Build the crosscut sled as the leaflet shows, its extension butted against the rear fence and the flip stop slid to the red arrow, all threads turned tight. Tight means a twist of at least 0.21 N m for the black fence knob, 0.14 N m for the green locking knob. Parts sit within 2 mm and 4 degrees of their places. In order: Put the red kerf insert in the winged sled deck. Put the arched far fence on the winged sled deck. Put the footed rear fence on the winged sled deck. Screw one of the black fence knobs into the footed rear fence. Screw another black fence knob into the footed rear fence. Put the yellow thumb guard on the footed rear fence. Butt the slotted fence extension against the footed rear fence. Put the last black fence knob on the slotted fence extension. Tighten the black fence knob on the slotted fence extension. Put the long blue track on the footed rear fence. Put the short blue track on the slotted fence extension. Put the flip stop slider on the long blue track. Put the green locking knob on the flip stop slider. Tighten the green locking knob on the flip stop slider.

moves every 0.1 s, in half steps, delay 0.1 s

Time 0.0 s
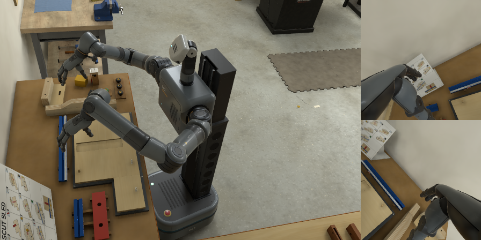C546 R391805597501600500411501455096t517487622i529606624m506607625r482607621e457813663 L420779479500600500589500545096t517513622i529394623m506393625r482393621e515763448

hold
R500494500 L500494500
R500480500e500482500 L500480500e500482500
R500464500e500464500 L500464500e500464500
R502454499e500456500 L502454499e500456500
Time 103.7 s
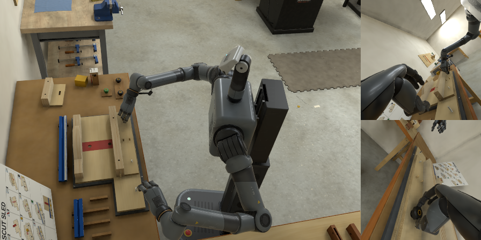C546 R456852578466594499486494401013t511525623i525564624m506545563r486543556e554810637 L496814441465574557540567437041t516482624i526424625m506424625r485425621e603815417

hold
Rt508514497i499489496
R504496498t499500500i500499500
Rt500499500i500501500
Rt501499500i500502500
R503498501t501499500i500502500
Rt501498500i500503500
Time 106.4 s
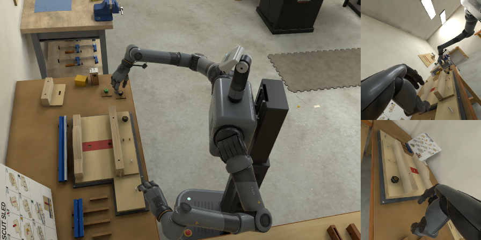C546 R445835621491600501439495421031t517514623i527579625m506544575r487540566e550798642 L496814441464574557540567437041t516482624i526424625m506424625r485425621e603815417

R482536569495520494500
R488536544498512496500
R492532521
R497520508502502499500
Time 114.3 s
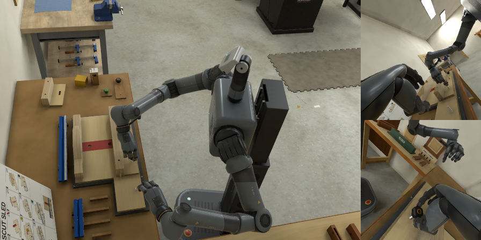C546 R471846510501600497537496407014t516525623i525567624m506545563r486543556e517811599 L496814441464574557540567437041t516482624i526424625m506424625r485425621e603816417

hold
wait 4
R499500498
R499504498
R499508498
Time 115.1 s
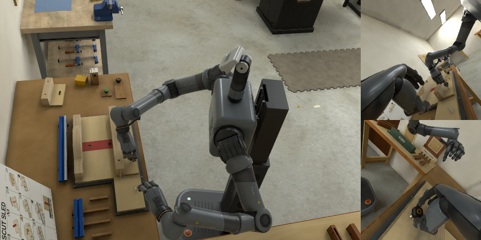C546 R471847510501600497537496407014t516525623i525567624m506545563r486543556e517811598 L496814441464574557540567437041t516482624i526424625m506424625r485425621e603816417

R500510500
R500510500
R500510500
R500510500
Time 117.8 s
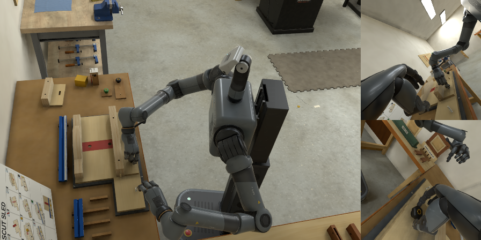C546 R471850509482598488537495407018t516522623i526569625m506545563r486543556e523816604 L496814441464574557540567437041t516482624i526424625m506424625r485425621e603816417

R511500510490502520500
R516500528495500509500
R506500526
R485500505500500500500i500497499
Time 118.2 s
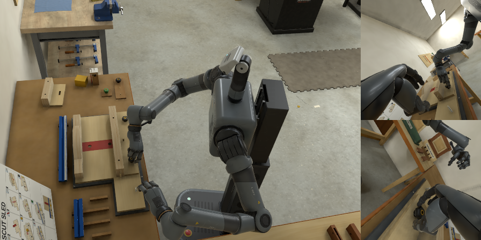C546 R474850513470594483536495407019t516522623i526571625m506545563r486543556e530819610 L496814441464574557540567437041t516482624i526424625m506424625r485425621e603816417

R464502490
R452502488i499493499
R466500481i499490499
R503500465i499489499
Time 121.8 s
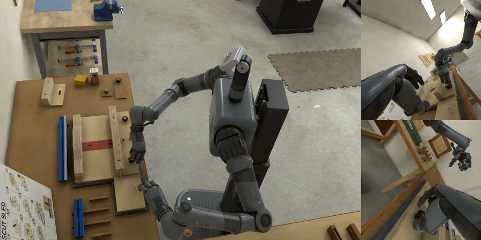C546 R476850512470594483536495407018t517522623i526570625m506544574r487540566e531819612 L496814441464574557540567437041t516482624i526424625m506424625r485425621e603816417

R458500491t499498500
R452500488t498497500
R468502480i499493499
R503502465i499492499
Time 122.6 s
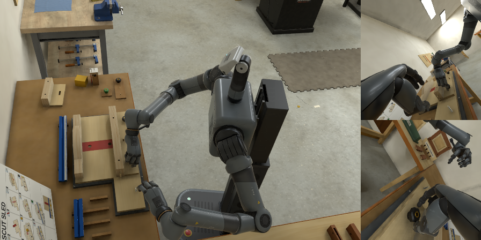C546 R471851506470594483536495407021t513518624i526569624m506544574r487540566e526818606 L496814441465574557540567437041t516482624i526424625m506424625r485425621e603816417

R535498521t506510500
R502500537t506513499
R480500536t504511499
Rt501502500
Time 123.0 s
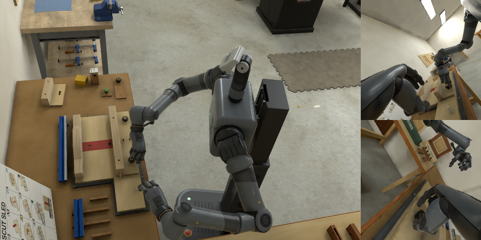C546 R475850513470594483536495407017t518524623i526570625m506544574r487540566e531819612 L496814441464574557540567437041t516482624i526424625m506424625r485425621e603816417

R495500507t499498500
R499500503i500499500
hold
R491500495i500498500
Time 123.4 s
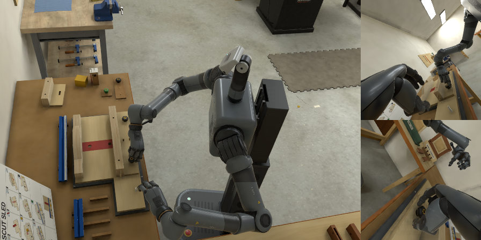C546 R474851514470594483536495407018t517523623i526572625m506544574r487540566e531818613 L496814441464574557540567437041t516482624i526424625m506424625r485425621e603816417

R477500489i500498500
R464500486i500497500
R452500488
R466502481i499492499
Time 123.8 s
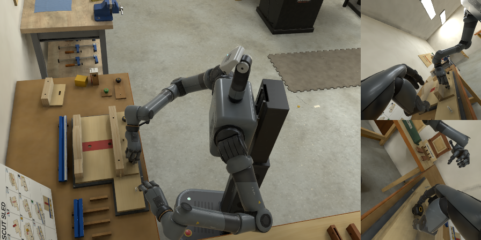C546 R470851511470594483537494407020t517523623i526576626m506544574r487540566e528817610 L497814441464574557540567437041t516482624i526424625m506424625r485425621e603815417

R502502463i499491498
R532500465i500496499
R538498491i500501500
R540498510i500503501
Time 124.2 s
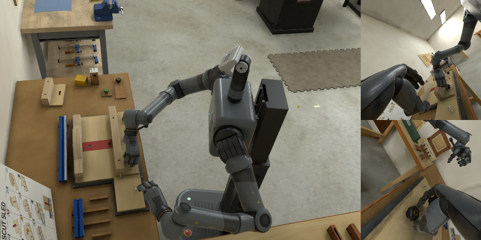C546 R470851506470594483536495407019t515520623i525567624m506544574r487540566e525818605 L496814441465574557540567437041t516482624i526424625m506424625r485425621e603816417

R549500514t504505500e530516521
R536498520t506509500
R502498537t506513500
R471500532t504511499
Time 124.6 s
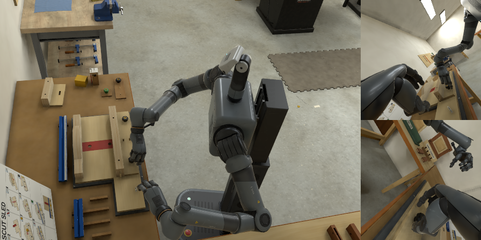C546 R477851510470594483536495407021t517520624i526570625m506544574r487540566e531820610 L496814441465574557540567437041t516482624i526424625m506424625r485425621e603815417

R461502507t500502500
R460500490t499498500
R453500489
R469500482i499493499
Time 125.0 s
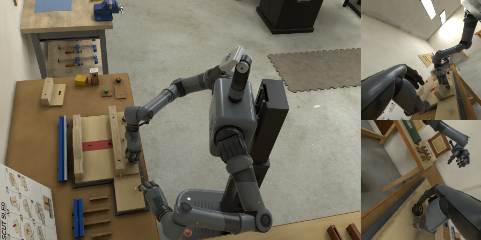C546 R471851512470594482537494407019t518525624i526576626m506544574r487540566e528818610 L496814441464574557540567437041t516482624i526424625m506424625r485425621e603815417

R505500464t499499500i499492498
R532500465i500496499
R538500491i500501500
R540500510i500502501
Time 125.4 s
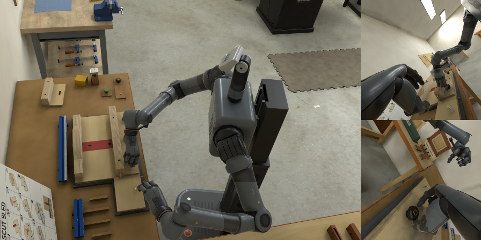C546 R470851506470594483536495407020t515520624i525568624m506544574r487540566e526818605 L496814441465574557540567437041t516482624i526424625m506424625r485425621e603815417

R548500512t504505500
R535500521t507509499
R502500537t508513499
R473500533t505511499
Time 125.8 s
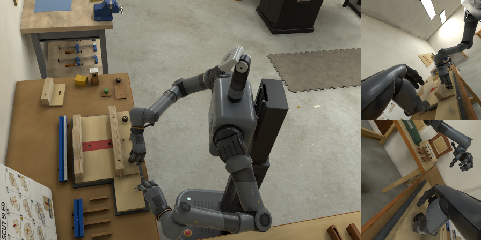C546 R476851510470594483536495407024t515516624i526571625m506544574r487540566e530819610 L496814441465574557540567437041t516482624i526424625m506424625r485425621e603815417

R462502509t501502500
R458500491t498498501
R453500489t498497500i500496499
R468500480i499492499
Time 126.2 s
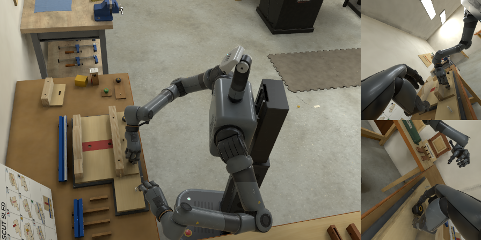C546 R469851511470594483537494407020t518524624i526577626m506544574r487540566e528818610 L496814441464574557540567437041t516482624i526424625m506424625r485425621e603815417

R504500463t499499500i499491499
R533500467i500496499
R539498493i500501500
R540500510
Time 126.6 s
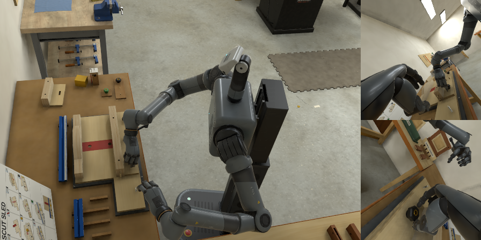C546 R470851506470594483536495407020t514520624i525568624m506544574r487540566e525818605 L496814441465574557540567437041t516482624i526424625m506424625r485425621e603815417

R548500512t504505500
R535498521t507510499
R502500537t507513499
R471500532t505511498
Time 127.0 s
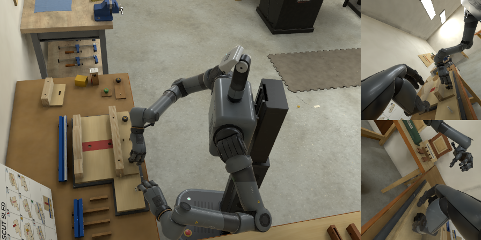C546 R477851510470594483536495407020t517520624i526570625m506544574r487540566e530819610 L496814441465574557540567437041t516482624i526424625m506424625r485425621e603815417

R462502509t500502500
R460500490t498498500
R453500489
R468502480i500493499
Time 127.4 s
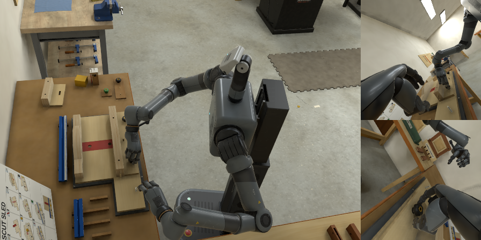C546 R469851511470594482537494407019t518524623i526576626m506544574r487540566e528817610 L497814441464574557540567437041t516482624i526424625m506424625r485425621e603815417

R502500463i499491499
R531500467i500496500
R539498493i500500501
R540500510i500502500
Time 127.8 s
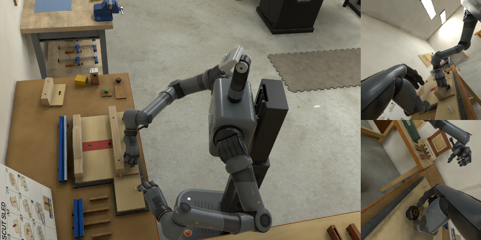C546 R470851506470594483536495407019t514520623i525568625m506544574r487540566e525818605 L496814441465574557540567437041t516482624i526424625m506424625r485425621e603815417

R548500512
R536498520t507509500
R502500537t507513500
R471500532t505510499
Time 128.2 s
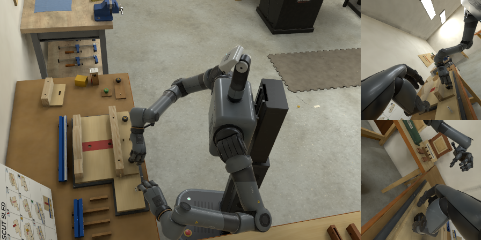C546 R477851510470594483536495407023t515517624i526570625m506544574r487540566e530819611 L496814441465574557540567437041t516482624i526424625m506424625r485425621e603815417

R462502509t500502500
R460500490t498498500
R453500489
R469502482i499493499
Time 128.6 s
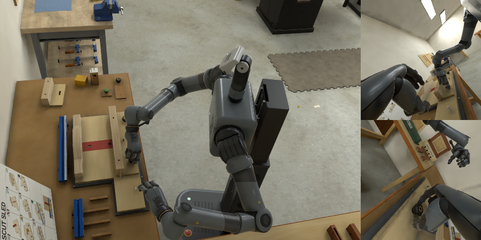C546 R469851511470594482537494407019t518524623i526576625m506544574r487540566e528817610 L497814441464574557540567437041t516482624i526424625m506424625r485425621e603815417

R502500463i499491499
R530500466t500499500i500496500
R538498491i500500501
R541500511i500502500
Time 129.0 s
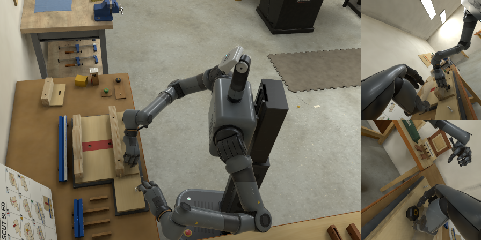C546 R470851506470594483536495407020t515520624i525568625m506544574r487540566e525817606 L496814441465574557540567437041t516482624i526424625m506424625r485425621e603815417

R549500514t504505500
R536498520t506509500
R501500535t506513499
R479500535t504510499
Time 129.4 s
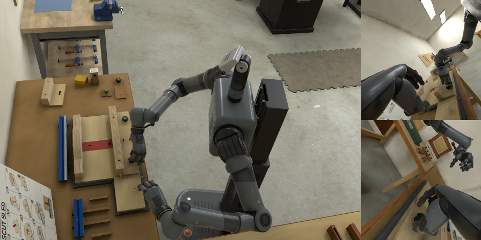C546 R477851510470594483536495407023t516517624i526570625m506544574r487540566e530819611 L496814441465574557540567437041t516482624i526424625m506424625r485425621e603815417

R483500519t500502499
Rt499498500
R499500503
Ri500498500
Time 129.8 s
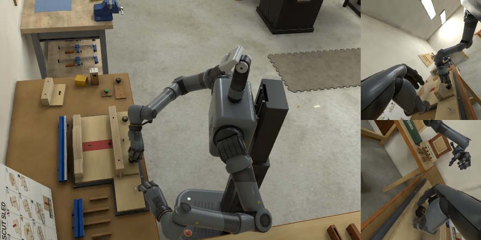C546 R474851514470594483537494407017t518524623i526572625m506544574r487540566e531818613 L496814441464574557540567437041t516482624i526424625m506424625r485425621e603815417

R492500497t499499500
R477500489
R462500485i500497500
R452500488
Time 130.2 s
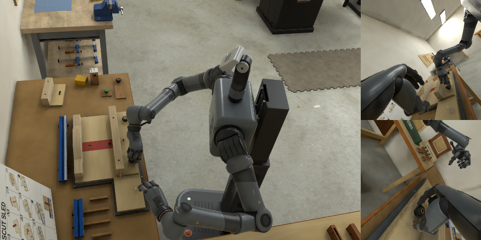C546 R472851512470594483537494407020t517523623i526575625m506544574r487540566e529817612 L497814441464574557540567437041t516482624i526424625m506424625r485425621e603815417

R466502481i499491499
R503502465i499490499
R533498467i500496499
R540496490i500501500
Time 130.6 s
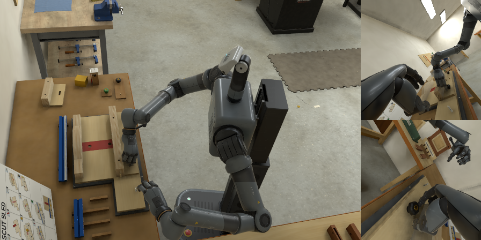C546 R467852508471594483536495407016t517523623i525568625m506544574r487540566e525817606 L496814441465574557540567437041t516482624i526424625m506424625r485425621e603815417

R540500510i500503500
R548500512t504505500
R536498520t506508500
R504498536t508512500
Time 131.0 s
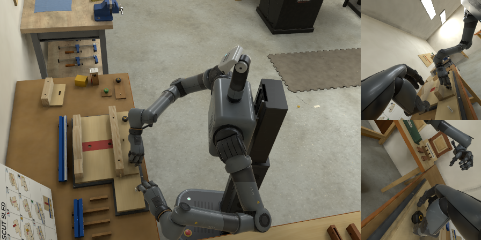C546 R476852509470594483536495407026t513514624i526570625m506544574r487540566e529818610 L496814441465574557540567437041t516482624i526424625m506424625r485425621e603815417

R473498531t505511499
R463502507t500502500
R460502490t498498500
R450500488
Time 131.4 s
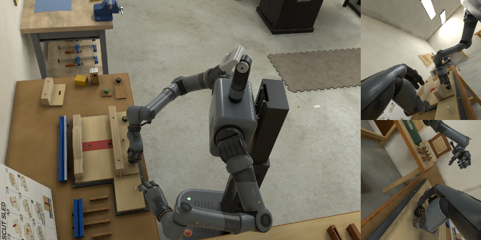C546 R473851512471594482537494407017t518525623i526573625m506544574r487540566e529817612 L497814441464574557540567437041t516482624i526424625m506424625r485425621e603815417

R464502480i499494500
R501502464i499492499
R531500467
R540496490i500499500
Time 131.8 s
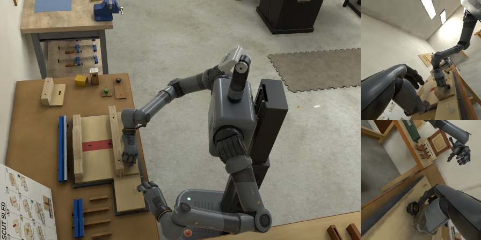C546 R468852506471594483537495407017t517523624i526569625m506544574r487540566e525816606 L496814441465574557540567437041t516482624i526424625m506424625r485425621e603815417

R540498510i500501500e524514517
R548500512
R539500517t508507500i500501500
R513498523t511512499
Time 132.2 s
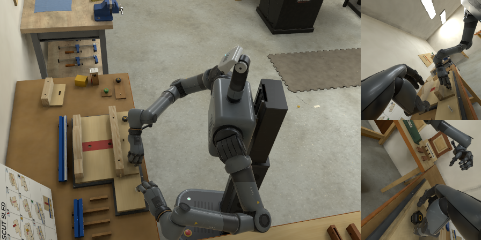C546 R475852508470594483537495407027t510513624i526570625m506544574r487540566e529819609 L495814441465574557540567437041t516482624i526424625m506424625r485425621e603815417

R485496514t508512499
R471500499t504508499
R473500491t499501500
Rt496500500
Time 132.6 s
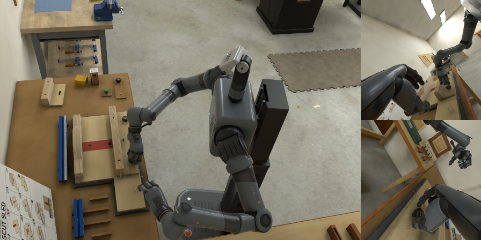C546 R473851510470594483536495407017t522524623i526570625m506544574r487540566e529818610 L496814441464574557540567437041t516482624i526424625m506424625r485425621e603815417

Rt495501500
Rt496501500
hold
R499500498t499501500i499495500
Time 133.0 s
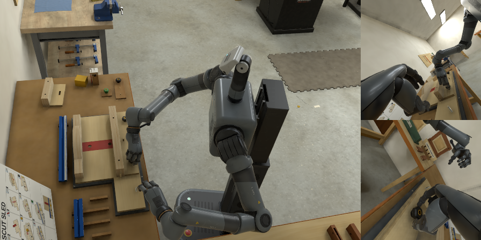C546 R472851510470594483536495407018t517522624i526570625m506544574r487540566e528818609 L496814441464574557540567437041t516482624i526424625m506424625r485425621e603815417

R501502497500504500500
R503502496501506502500t501500500
R502500499501506502500t501508499i499495499
R500500500500506500500t503521495i499485495m500500498r500500498
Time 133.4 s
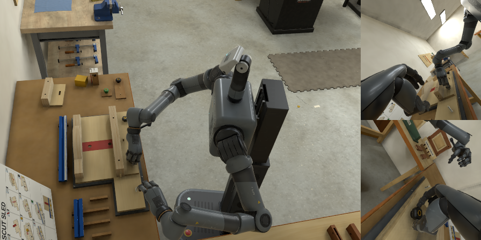C546 R472851509469594484534495406018t516521624i525566625m506544574r487540566e528818609 L496814441464574557540567437041t516482624i526424625m506424625r485425621e603815417

Rt504532490i498475489m500500497r500500497
R502500499500508500500t505534488i498472487m500500497
R501500497500520500500t506534488i498471487m500500497r500500497
R501498497500526500500m500500497r500500497
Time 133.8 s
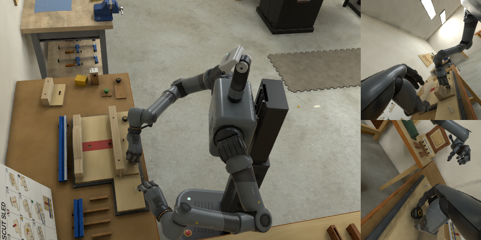C546 R472851509468594486527495404014t514524623i525565624m506544571r487540563e529819609 L496814441464574557540567437041t516482624i526424625m506424625r485425621e603815417

R501498497500526500500m500500497
R501498497500526500500t509533489i498473488m500500497r500500497
R502498499501528502500t510532489i498474489m500500497
R502498499499528503500t511530490i498476490m500500497r500501497
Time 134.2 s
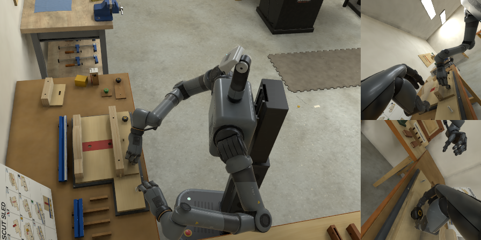C546 R472851509467594493508495400013t511524623i525564624m506544568r487540560e532822609 L496814441465574557540567437041t516482624i526424625m506424625r485425621e603815417

R502498499500528500500t511528491i498477491m500500497
R502498499500524500500t512527491i498478491
R502498499501516502500t512526492i498479492m500501498r500501499
R504498498501512502500i498480492
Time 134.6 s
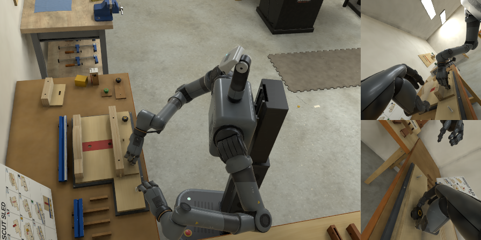C546 R471851509466594498491494401012t511525623i525563624m506544564r487541558e536826607 L496814441465574557540567437041t516482624i526424625m506424625r485425621e603815417

R504498498501510502500t512525493r500501499
R504498498502510499500
R504498498502510499500t513525493i498481493r500501499
R504498498501510502500
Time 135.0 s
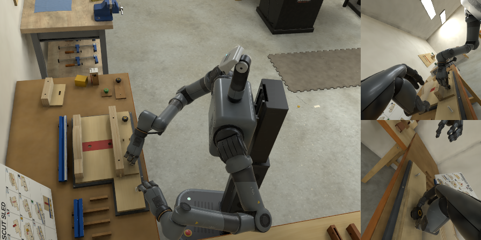C546 R471851509465594501482494402013t511525623i525564624m506545563r487542557e537827606 L496814441465574557540567437041t516482624i526424625m506424625r485425621e603815417

R504498500500512500500
R506498499500512500500t513525493
R502500499501496502500
hold
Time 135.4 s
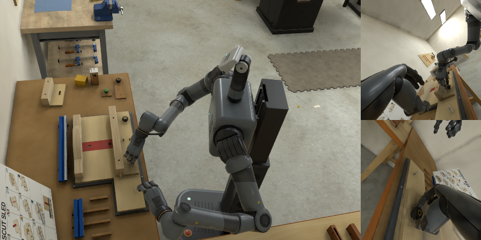C546 R471851510465594503476494403013t511525623i525564624m506545563r486543556e538829604 L496814441465574557540567437041t516482624i526424625m506424625r485425621e603815417

hold
Rt513525493
hold
Rt509515497i499488496
R502498499t501503500i500498500
Rt500499500i500501500
R503498501t500499500i500502500
